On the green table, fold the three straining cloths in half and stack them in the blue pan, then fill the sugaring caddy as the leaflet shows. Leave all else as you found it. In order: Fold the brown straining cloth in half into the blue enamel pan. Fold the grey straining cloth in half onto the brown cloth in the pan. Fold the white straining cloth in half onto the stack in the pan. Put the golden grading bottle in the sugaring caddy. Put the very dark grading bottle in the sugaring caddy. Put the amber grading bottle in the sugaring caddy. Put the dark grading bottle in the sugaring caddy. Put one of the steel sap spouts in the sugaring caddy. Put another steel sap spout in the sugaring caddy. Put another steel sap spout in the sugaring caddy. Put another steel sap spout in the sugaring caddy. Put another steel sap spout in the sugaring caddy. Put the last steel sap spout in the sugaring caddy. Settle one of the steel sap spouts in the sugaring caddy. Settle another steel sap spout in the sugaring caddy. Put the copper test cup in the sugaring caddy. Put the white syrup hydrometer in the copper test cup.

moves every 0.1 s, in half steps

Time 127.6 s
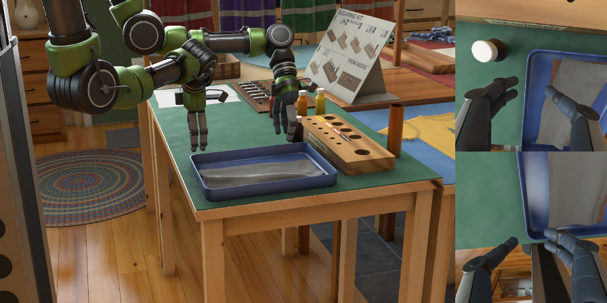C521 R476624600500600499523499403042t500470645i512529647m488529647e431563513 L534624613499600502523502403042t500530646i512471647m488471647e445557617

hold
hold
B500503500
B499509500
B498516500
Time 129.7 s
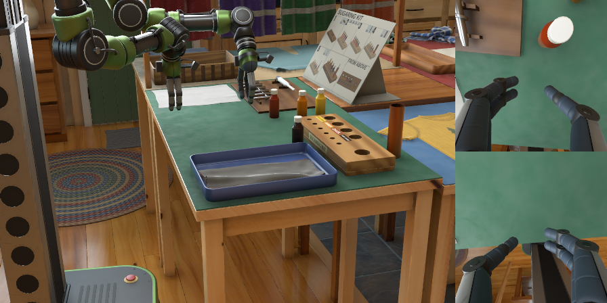C521 R454624692500600499524499403042t500470645i512529647m488529647e409563601 L512624705499600501523502403042t500530646i512471647m488471647e424557705

B492569501
B492567501
B492563500
B493560500
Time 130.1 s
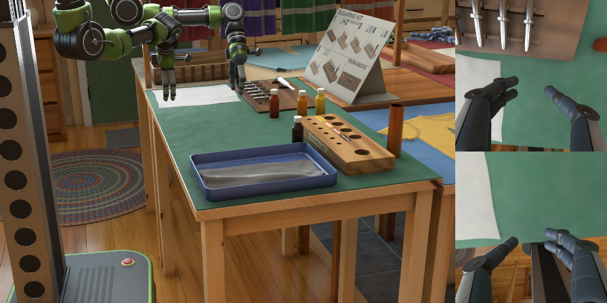C521 R447624719500600499524499403042t500470645i512529647m488529647e403563628 L505624732499600501524501403042t500530646i512471647m488471647e417557732

B494556500
B494552500
B494546500
B495540500
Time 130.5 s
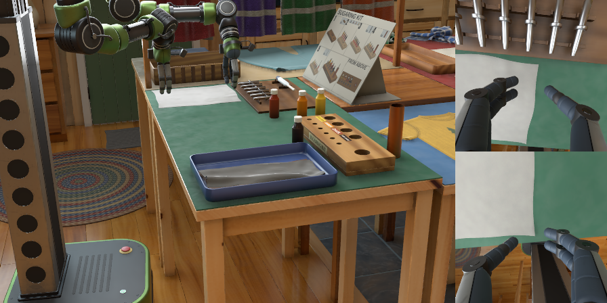C521 R442624739500600499524499403042t500470645i512529647m488529647e397563649 L500624752499600501524501403042t500530646i512471647m488471647e412557754

B496535500
B497529500
B497522500
B498515500
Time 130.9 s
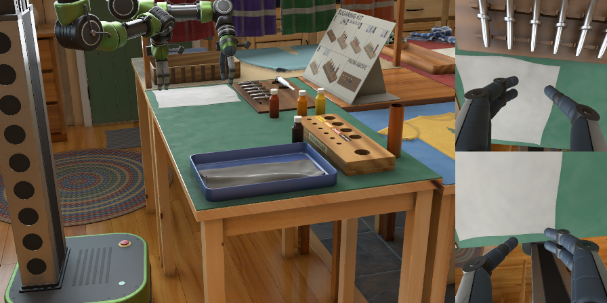C521 R439624750500600499524499403042t500470645i512529647m488529647e394563661 L497624763499600501524501403042t500530646i512471647m488471647e409557766

B499509500
hold
hold
hold
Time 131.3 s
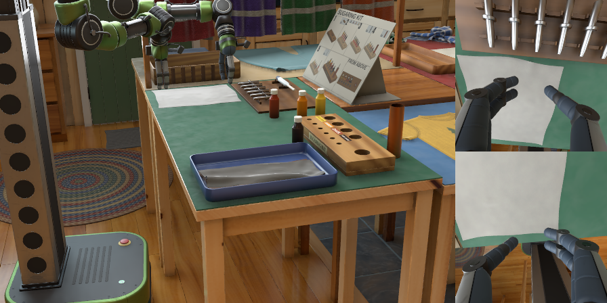C521 R439624751500600499524499403042t500470645i512529647m488529647e394563663 L497624764499600502524502403042t500530646i512471647m488471647e408557768

hold
hold
R498502511 L499502509
R497508518 L499506516
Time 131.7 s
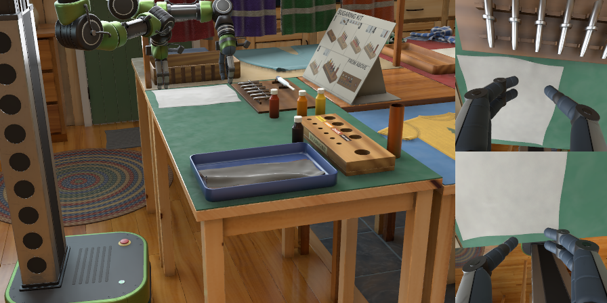C521 R439624751500600499524499403042t500470645i512529647m488529647e394563663 L497624765499600502524502403042t500530646i512471647m488471647e408557768

R498516530 L501514527
R498522538 L502520533
R500526542 L501526537
R499530540 L501530537
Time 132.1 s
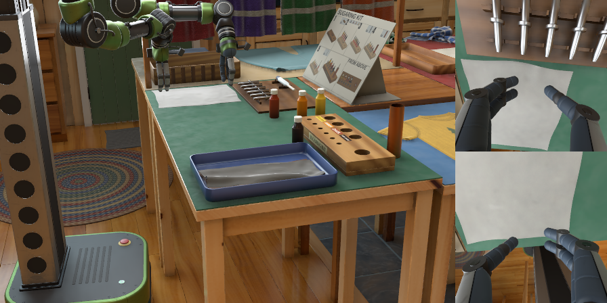C521 R439627756500600499524499403042t500470645i512529647m488529647e396562668 L497627769499600501524502403042t500530646i512471647m488471647e410556770

R498534538 L499534536
R494536533 L498536530
R496536527500502500500 L497536525500502500500
R495534521501504498500 L496532519
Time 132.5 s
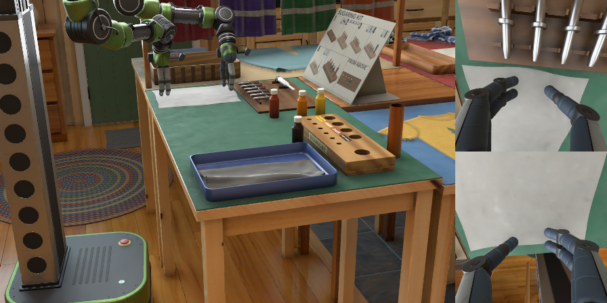C521 R439634762500600498523498403042t500470645i512529647m488529647e399561673 L497634775499600501523501403042t500530646i512471647m488471647e412555772

R497528515 L497528515501504498500
R496524509501504498500 L498522511501504498500
L497514505
hold
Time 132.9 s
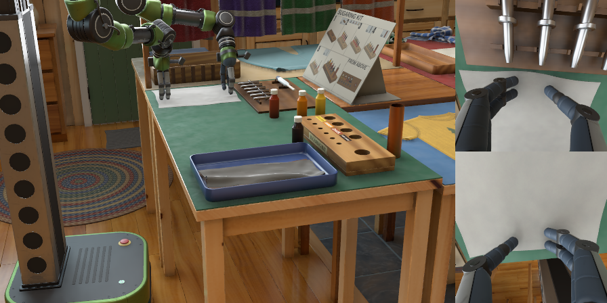C521 R438637764500600499521499402042t500470645i512529647m488529647e400561675 L497637777500600502521502402042t500530646i512471647m488471647e414554773

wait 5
L499498497
hold
hold
hold
hold
R498502499 L498502499
R498506499 L498506499
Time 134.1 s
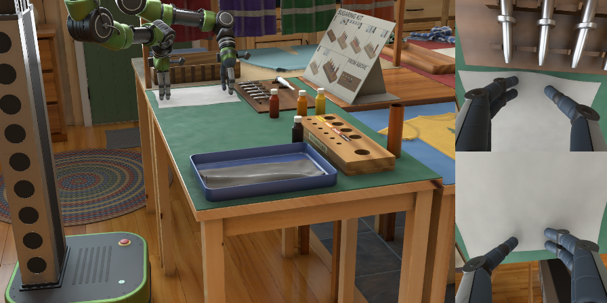C521 R438637764501600499521499402042t500470645i512529647m488529647e400561675 L497637777500600502521502402042t500530646i512471647m488471647e414554773

R498508499 L498508499
R499508497 L498510499
R499508497 L498510499
Li500500499
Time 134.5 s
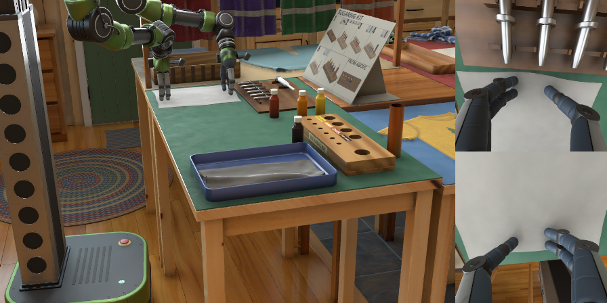C521 R438638764501600499521499402041t500471645i512529647m488529646e400560675 L497638776500600501521501402042t500530645i512471647m488471647e414554773

L498508499
R499508497
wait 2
Rt500502500i500498500m500498500 Lt500498500i500502500m500503499
Rt500509498i500493499m500493499 Lt500490498i500507499m500508498
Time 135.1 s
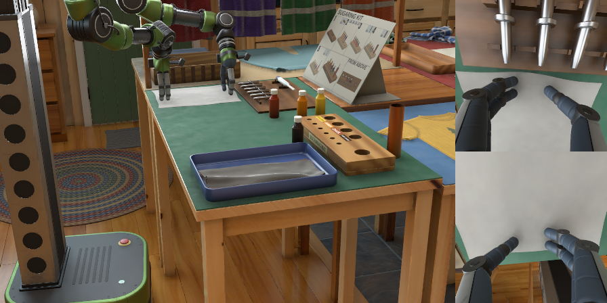C521 R438638764500600499521499402041t500471645i512529646m488529646e400560675 L497638776500600501521501402041t500529645i512471646m488471646e415554773

Rt500515496i500488498m500488498 Lt500484496i500512498m500514497
Rt500517495i500487497m500486497 L497506501t500482495i500513497m500513497
Rt500510498m500488498 Lt500488497i500510498
R499504502t500489503i500505501m500501501 L497506498t500511504i500496502m500491503
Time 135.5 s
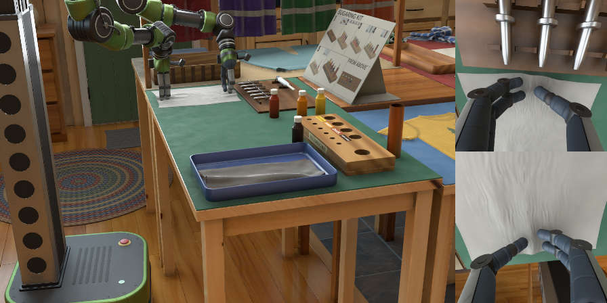C521 R439638764500600498521498402017t500486641i512517644m488525645e400560675 L498639777500600502521502402014t500513641i512479644m488485643e415554773

Rt500487505i500508503m500501502 Lt500513505i500495503m500490503
Ri500507502 L497506498i500494503
R498506499t500494502i500503501m500499502 Lt500510502i500494502m500494501
R498508499t500494501 Lt500511502i500493502m500495501
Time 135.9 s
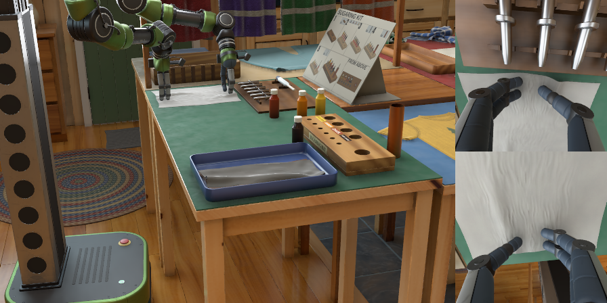C521 R439638764501600499521499402031t500477645i512524646m488526647e400560676 L498638777500600502521502402026t500520644i512478646m488477646e415554773

R498510499500500500500t500497501i500499500m500497500 Lt500509502i500495502m500497501
R498508499i500499500m500497500 Lt500509503i500494503m500498502
Rt500502500i500498500 Lt500510503
Rt500505499i500496499m500494499 Lt500510503
Rt500511496i500491497m500489497 Lt500499500i500501500m500501500
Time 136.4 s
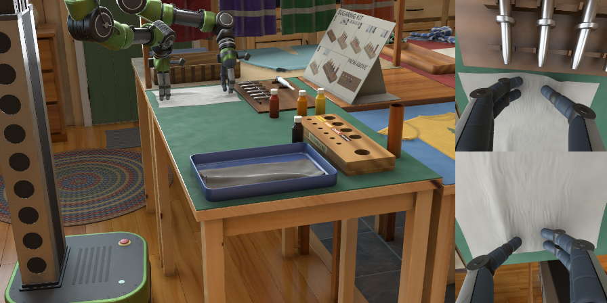C521 R439638764500600499521499402031t500477645i512523646m488526647e400560676 L498638776500600502521502402030t500525645i512478647m488477647e415554773

Rt500518493i500487495m500483495 L496508499t500493498i500505498m500505498
R498508499500500500500i500489497 Lt500488496i500509497m500509497
Rt500507498i500494499m500489498
Rt500487506i500508504m500504503 Lt500487495i500513496m500510497
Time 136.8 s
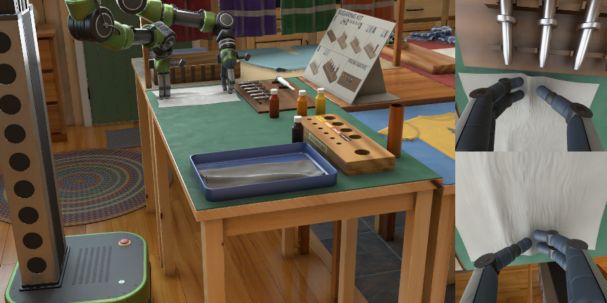C521 R439639764500600498521498402002t500493639i512511643m488514643e400560676 L498639777500600502522502402016t500515642i512480645m488484644e415554773

R497504501 L496504495t500490497i500513497m500508498
Rm500507504 Lt500495499i500510498m500505499
R498508496t500492503i500507502m500507503 L499504494502500501500t500512506i500493504m500492504
Rt500491503i500507502m500507503 Lt500516506i500489504m500489504
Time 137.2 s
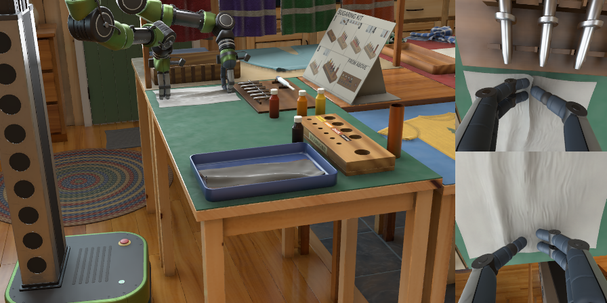C521 R439638765500600498521498402015t500485643i512517645m488516645e400560676 L497639777500600502521502402004t500510641i512489644m488489644e415554773

R498500499t500491503i500507502m500508503 L498500499500500500500t500513504i500487504m500488504
Rt500490503i500507502m500509503 Lt500510503i500488503m500489503
Rt500489503i500506502m500509503 Lt500509503i500489503m500490503
Rm500508503
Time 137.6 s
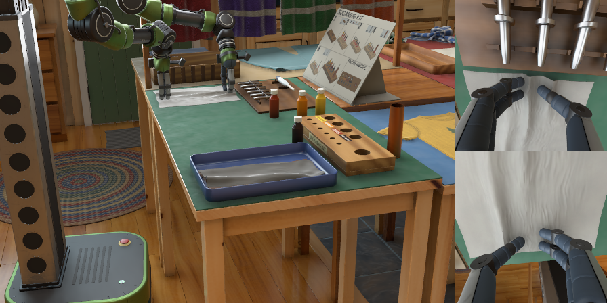C521 R439638765500600498521498402024t500480645i512522647m488520647e400560676 L498638776500600502521502402021t500519645i512480646m488481646e415554773

Rt500492502m500507502 Lt500507502m500492502
R499504497 Lt500507502i500493502
Ri500498499 L497506501
Rt500496501i500497499 Li500494502
hold
Rt500497501i500498500m500504501 Lt500506501i500495501m500496501
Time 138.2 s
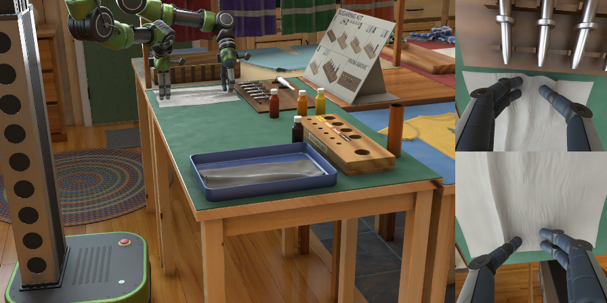C521 R439638765500600499521499402028t500477646i512521647m488522648e400560676 L498638776500600502521502402027t500522646i512478647m488477647e415554773

R499502497 L497504501m500497501
R499498497t500498501m500503500 L497500501i500496501
R499494497 L497496501m500498501
R498488499t500497501i500502500m500504500 L496490499t500506501i500495501m500496501
R497486501500502500500t500497500m500500499 L496486499500502500500
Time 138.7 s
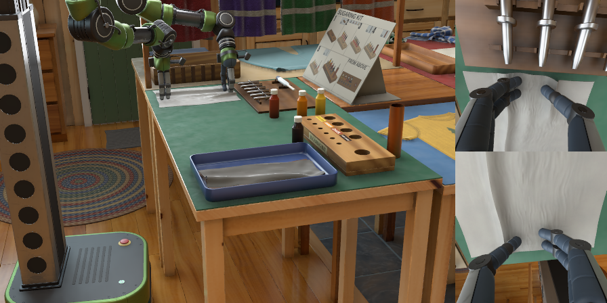C521 R439637765500600498521498402031t500475647i512520647m488525648e400560676 L498638777500600502521502402033t500526646i512476648m488476648e414554773

R496484502500504500500t500500499 L497484498500504500500t500503500m500498499
R495488504i500502500m500498499 L497486498t500498499i500502499m500502499
R496492502502504501500t500502499i500501500 L497490498499504502500t500496499i500503499
R496496502 Li500503499
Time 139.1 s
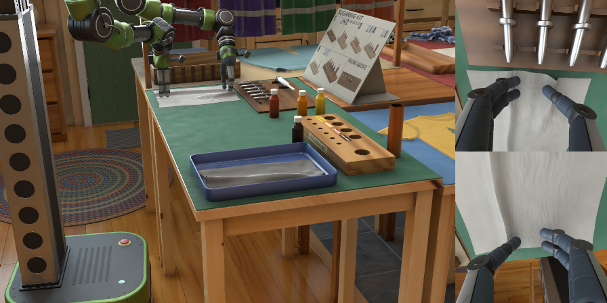C521 R438635765500600498520498402031t500475646i512523647m488524647e400560676 L497636777500600502520502402034t500526646i512475647m488476647e413554773

L498496499
L498498499500500500500
hold
hold
